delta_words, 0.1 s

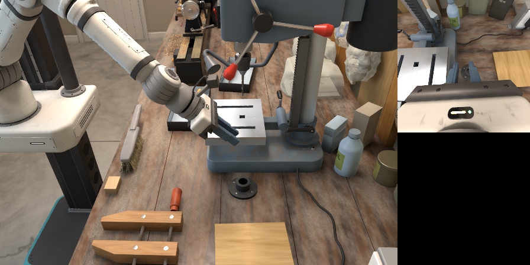R 53 517 673, 72 69 -2, -2 -1 -100, 24. Camera 1537, -4 59 80, 100 7 0

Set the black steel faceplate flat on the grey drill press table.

R left 8 down 30 near 26 ccw 8 tipleft 2 open 40
